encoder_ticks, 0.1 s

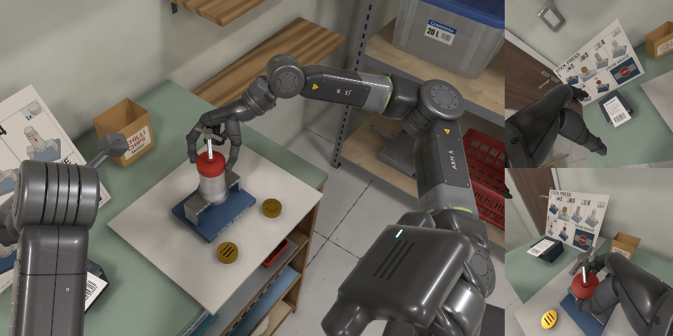R joints 131 67 -102 96 -61 55 -151, 559 -246 169, -10 59 -80, 99 16 0, 56, tips 15 10 124, 24 81 125, 6 82 125, -10 40 66, -21 39 60. L joints 132 21 -76 72 79 -98 50, 601 91 298, 0 0 -100, -100 0 0, 96, tips 15 12 123, 21 -106 124, 4 -106 125, -13 -107 122, -28 -104 102. Torso joints 142. Base. Camera 199 254 858, 31 -58 -76, -87 -49 2
3533,2807,890,3139,1359,2672,328,56,15,10,124,24,81,125,6,82,125,-10,40,66,-21,39,60,3545,2288,1181,2871,2947,937,2612,96,15,12,123,21,-106,124,4,-106,125,-13,-107,122,-28,-104,102,142,0,0,2048

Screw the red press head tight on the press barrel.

3558,2823,871,3185,1288,2648,438,39,16,30,122,23,73,125,6,74,124,-10,40,63,-21,39,57,3546,2288,1181,2872,2947,937,2612,96,15,12,123,21,-106,124,4,-106,125,-13,-107,122,-28,-104,102,142,0,0,2048
